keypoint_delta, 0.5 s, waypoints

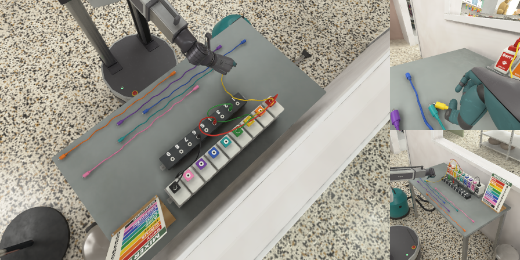R 167 884 593, 17 86 47, 94 0 -34, 5, tips 17 31 104, 18 65 105, 6 36 87, -9 31 79, -18 32 70. Base. Camera 948, 2 96 27, 100 -2 0

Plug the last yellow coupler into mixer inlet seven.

R501539497497498504497499506t499500500i500499500m499500500r500500499l500500501
